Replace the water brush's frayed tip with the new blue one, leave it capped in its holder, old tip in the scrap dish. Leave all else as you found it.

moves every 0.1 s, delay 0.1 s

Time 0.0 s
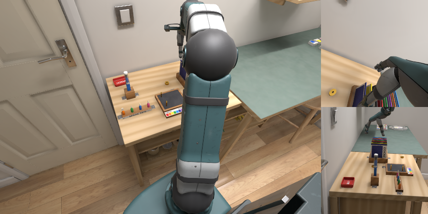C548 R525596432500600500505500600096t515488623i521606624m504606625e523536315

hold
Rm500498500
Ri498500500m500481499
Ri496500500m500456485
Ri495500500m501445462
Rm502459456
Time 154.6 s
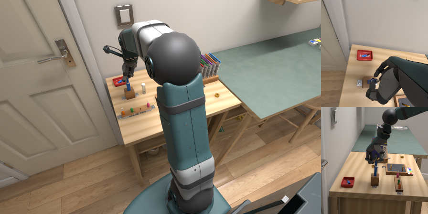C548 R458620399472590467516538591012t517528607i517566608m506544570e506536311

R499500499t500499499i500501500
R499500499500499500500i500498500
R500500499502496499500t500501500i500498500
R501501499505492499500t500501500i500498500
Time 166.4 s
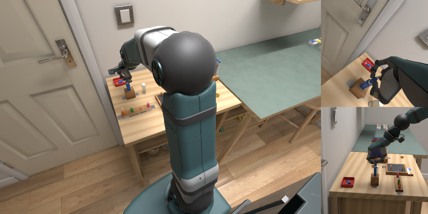C548 R459619399500600500457500590000t512537606i526553608m507545570e510532302

Rt507507496
Rt506507495
Rt505508495i497492494
hold
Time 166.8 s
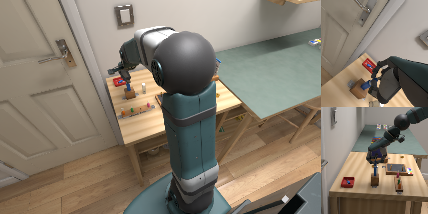C548 R459619399500600500457500590000t516537607i523555609m506545569e510532302

Rt503508496
Rt499494502i499502500
Rt499492502i499506500
Rt499492501i499508500
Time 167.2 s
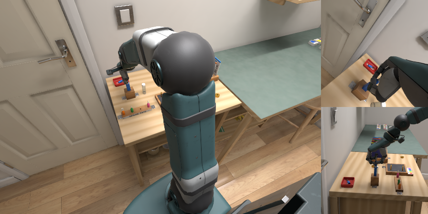C548 R457620398498600499458500591000t521540605i519554608m506545567e509532301

Rt497495500i500506500
Rt494498500i505502500
Rt490500500i508498500
Rt490502501i509496500
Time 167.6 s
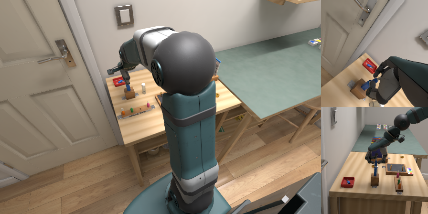C548 R458620399499600500457500590007t517532606i520561608m506545569e509532301

Rt494503501i505495500
Rt500506499i499493498
Rt506510497i495490496
Rt507511496i494490495
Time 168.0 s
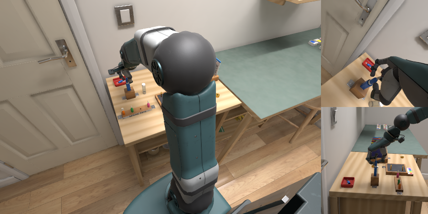C548 R459620399500600500457500590001t508535606i527556608m507545569e510532302

Rt507507498
Ri495493496
hold
hold
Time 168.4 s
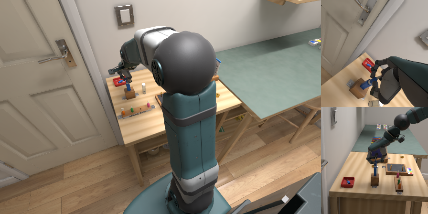C548 R459619399500600500457500590000t512537607i526554608m507545569e510532302

hold
Rt505507496i498492495
hold
hold
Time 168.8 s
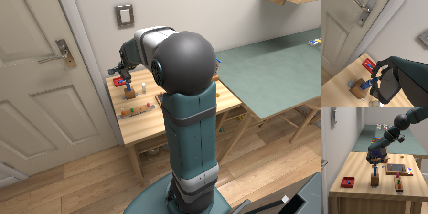C548 R459619399500600500457500590000t513537607i524555609m506545570e510532302

hold
Rt501505497i497494496
Rt498500499i500500499
Rt495496500i502504500
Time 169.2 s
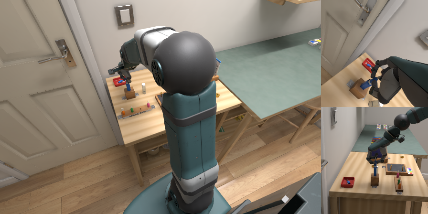C548 R459619399500600500457500590000t513537607i525554609m507545570e510532302

Rt497496500i501505500
Rt501496500i498505501
Rt506497500i495504500
Rt507498500i493503500
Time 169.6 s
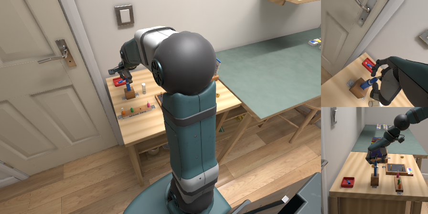C548 R459620399500600500457500590003t510534606i526558608m507545570e510532302

Rt499500500i501500500
Rt499500500i500501500m500499502
Rt502499500i497502499m500499504
Rm500499504
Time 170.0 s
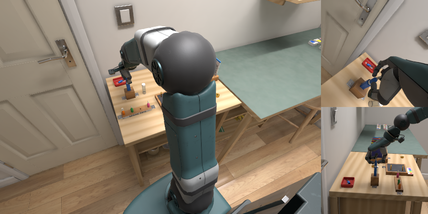C548 R459620399500600500457500590006t514532606i522561609m507545570e510532302

Rt503496500i497504499
Ri498503500
hold
hold
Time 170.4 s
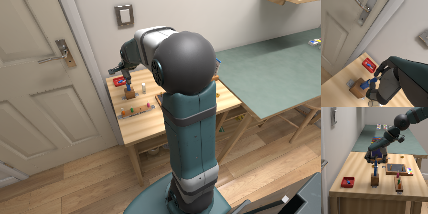C548 R459620399500600500457500590011t517529606i518565608m507544574e510532302

R500500500499499499500t500499500i500501500
R500500500496497496500
R500500500493495493500
R499501501491493491500
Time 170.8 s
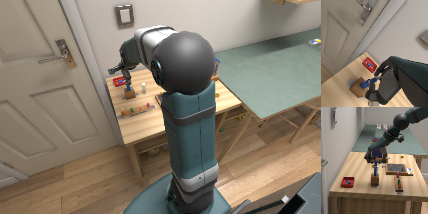C548 R459620399502600498456503590013t517528606i517566608m507544574e509532303

R499501501490493491500
R499501501490493491500
R499501500490493492500
R499501500491493493500
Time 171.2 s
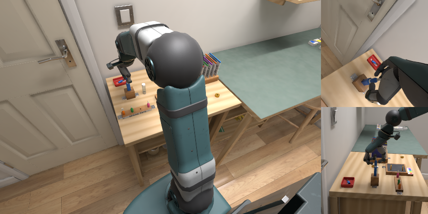C548 R460620399516598485449521583013t517527606i517567608m507544574e506535309

R499501500493494494500
hold
hold
hold
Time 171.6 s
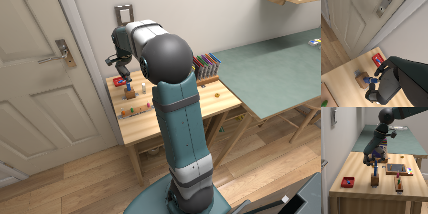C548 R460620399525594477444533576013t517527606i517567608m507544574e503538314

Rt500505500i500495500
hold
Ri500495500
Ri500495500
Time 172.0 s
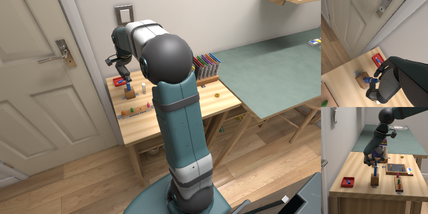C548 R460620399525594477444533576007t517531606i518563608m507544574e503538314

Rt500501500i501495500
Rt500502500i501495500
Rt500500499i500497498
Rt501507496i501492495m500500498
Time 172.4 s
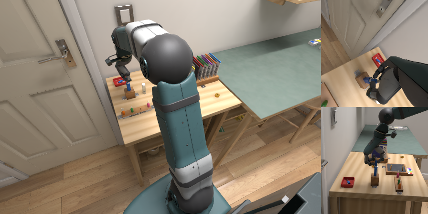C548 R460620399525594478444533576004t517532607i518559609m507544574e503538314

Rt502514492i503487491m500500497
Rt502516491i503486490m500500497
R501500500499503501500t501517491i503484490m500500497
R501499500499508502500t501516492m500500497
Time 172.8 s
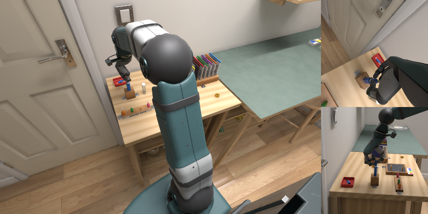C548 R460620399525594478445533577002t519534605i519558608m507544571e503538314

R501500499498512503500m500500497
R501500499498515504500m500500497
R501500500497516504500
R502500500497516504500m500500497
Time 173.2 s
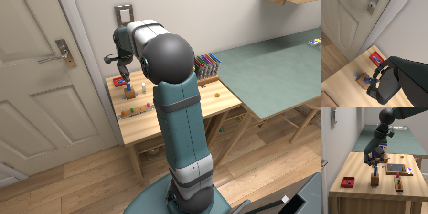C548 R459620399515595472457532585002t518534606i520558608m507544567e504537313

R502500500497516504500
R502500499498517505500i502484490m500500497
R502500499498517505500
R502500499497517505500
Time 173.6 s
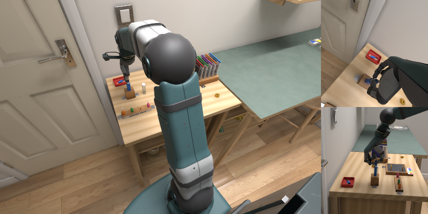C548 R459620398502594467476532592000t518535606i519557607m507544564e505537313

R502500500497516504500i503484491m500501499
R503500499497516505500
R503499498498517505500t499512493i503485491
R503499499498517505500t498511494i502488493
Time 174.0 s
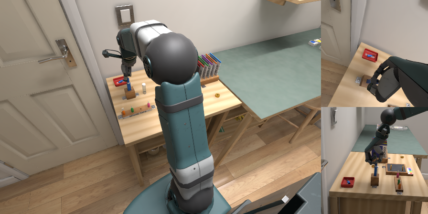C548 R459620398488593465495535594000t521541603i520551606m507545563e506537312

R503500499498516505500t499512494i503487492
R503500499498515504500t499512493
R503500499498512503500t499513492i503486491
R503500499499507502500
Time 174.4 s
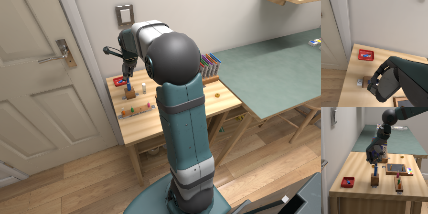C548 R459620398476591466511537592000t521541604i519551606m507545563e506536311

Rt499514492
Ri503486490
hold
R501500500i503485490
Rt499515491
hold
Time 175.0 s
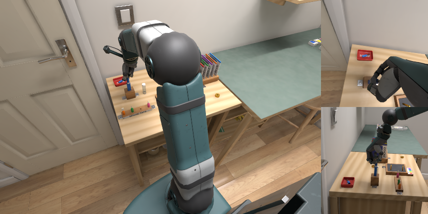C548 R458620399472590467516538591000t521541605i520550607m507545563e506536311

Ri503486489
Rt499515491i503487490
Rt498507495i501495494m500499503
R502500499500500500500t497494501i499509499m500499504
Rt497487502i498518500m500500507
Rt496484502i498518501m500499506
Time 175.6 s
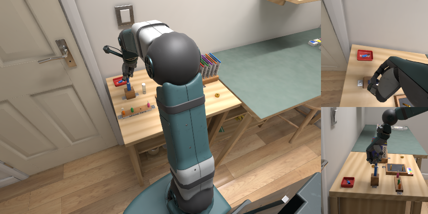C548 R458620399472590467516538591000t521540605i519552607m507544565e506536311

R501500500t496486501i498515502m500500503
Rt498494500i499504501m500500505
Rt500501500i500499500
R499500499
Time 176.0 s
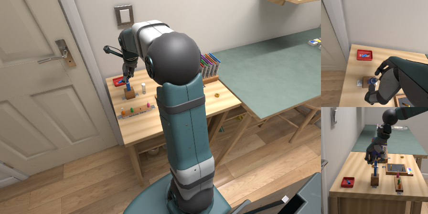C548 R458620399472590467516538591019t516523607i517571608m507544571e506536311

hold
R500500500501498500500i500499500
R501500500503494499500
R502500499506491499500
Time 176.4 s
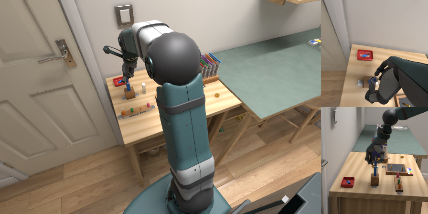C548 R458620398473590467515538591015t517526607i517568608m507544574e506536311

R501499499508488499500
R500499499508487498500
R500499500508486497500
R500500500509486497500
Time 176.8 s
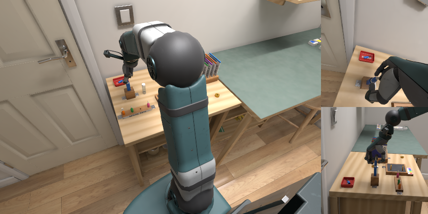C548 R459620398479594472501528596014t517526607i517568608m507544574e507534308

R500499500509487497500
R499500500509487497500
R499499500509487497500
R499499499509487496500
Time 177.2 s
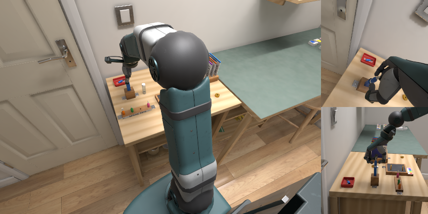C548 R459620399487597480485518597014t517526607i517568608m507544574e508533306

R500499499509487496500
R500500500510488496500
R500499500509489496500
R499499500507491496500
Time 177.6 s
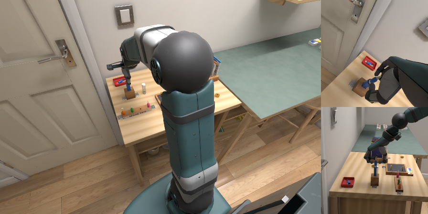C548 R459620399496600493465505594014t517526607i517568608m507544574e509532303

R499500500504495498500
R500500500
hold
R500500500500500500500
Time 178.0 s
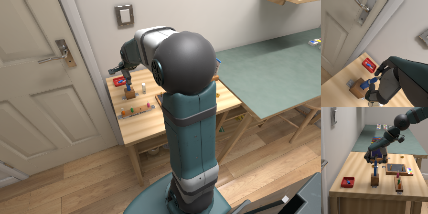C548 R459620399500600500458500591014t517526607i517568608m507544574e510532302

Rt501504500i501495500
R500500500
Ri500495500
Rt500502500i500495500
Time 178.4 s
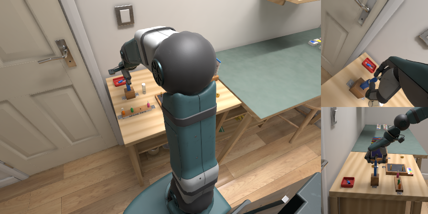C548 R459620399500600500458500591010t518529607i518564608m507544574e510532302

Rt500502500i501495500
Rt500502500i501495500
Rt500503500i501495500
Rt500504500i500495500
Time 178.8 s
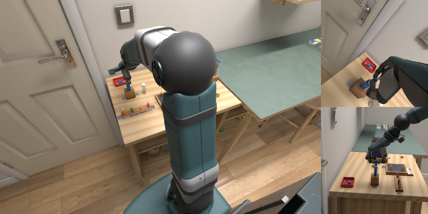C548 R459620399500600500458500591004t518532607i519558608m507544574e510532301

Rt500500499i500499499
Rt500503497i500496497m500500498
Rt501506496i502493495m500500497
Rt501508496i502492495m500500497
Rt501508496i502491495m500500497
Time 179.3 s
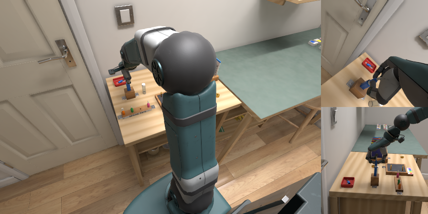C548 R459620399500600500458500591002t518533606i519557608m507544572e510532301

Rt500508496m500500497
Rm500500497
Rm500500497
Rt500507497i501492496m500500497
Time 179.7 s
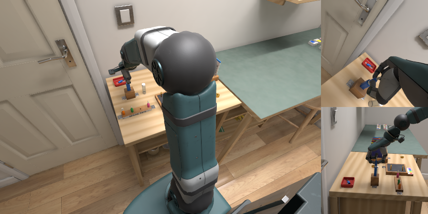C548 R459620399500600500458500591002t518534606i519557608m507544568e510532301

Rm500500497
Rm500500497
Rm500500497
hold
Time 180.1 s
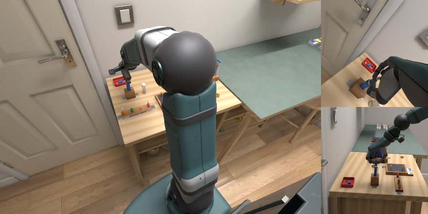C548 R459620399500600500458500591002t518534606i520557608m507544565e510532301

hold
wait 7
R499500499
hold
hold
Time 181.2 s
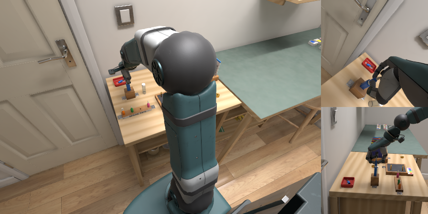C548 R459620399500600500458500591002t518534606i520557608m507544563e510532301

Rt501510495i500491495
Rt500504498i500498498m500500501
Rt500498500i501505500m500500502
Rt499498500i503504500m500500503
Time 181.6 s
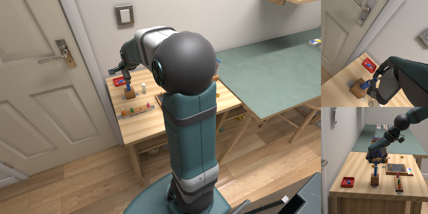C548 R459620399500600500458500591002t518534606i519558608m507544564e510532301

Rt496498500i505502500m500500503
Rt493500500i507499500m500500503
Rt492501500i507497500
Rt495502500i504497500m500500502
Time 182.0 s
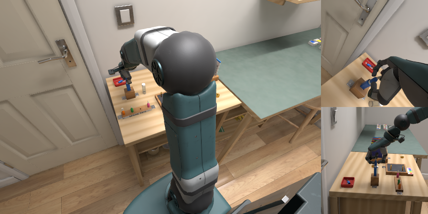C548 R459620399500600500458500591005t514532606i524560608m507544567e510532301

Rt500505499i499494499
Rt505510497i495490496
Rt507511496i494489495
Rt507507498m500500501
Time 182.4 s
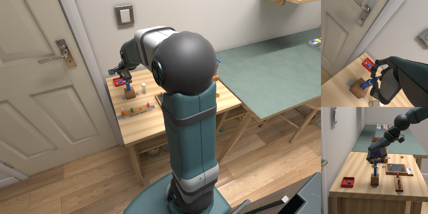C548 R459620399500600500458500591000t512537606i526553607m507544569e510532301

hold
Rt506505497
Ri496495496
Rt504506496
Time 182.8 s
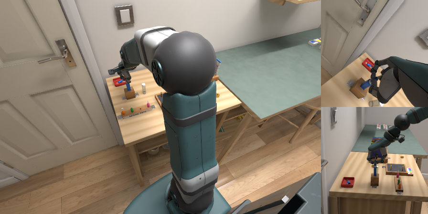C548 R459620399500600500458500591000t517538606i525551607m507544569e510532301

Rt504506496
Rt504505497
Ri498494496
hold
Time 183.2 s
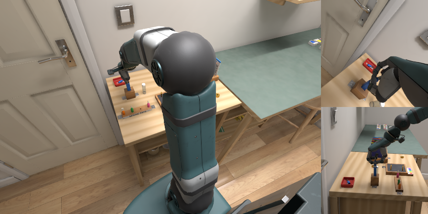C548 R458620399499600500458500591000t521541604i522552607m507544569e510532301

Rt500492503i497505501
Rt500491502i498509501
hold
Rt497496501i502507501
